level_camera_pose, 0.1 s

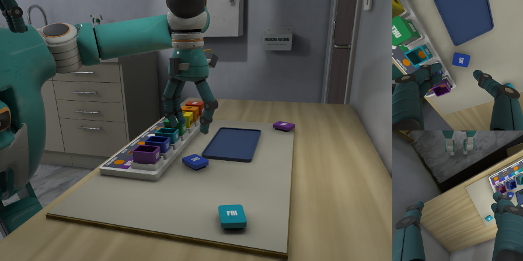R -320 2 468, 0 100 0, 68 0 73, 126, tips 0 -75 146, 12 74 147, -12 74 147. L -18 204 637, -1 100 0, 72 0 -70, 59, tips 0 39 145, 12 -37 146, -12 -37 146. Base. Camera 310, -1 33 94, 100 3 0
R420501367500600500568500573126t500500500i500500500m500500500 L496551409499600500572500430059t500500500i500500500m500500500 B500500500

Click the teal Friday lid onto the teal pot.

L499551397500600499558499418059
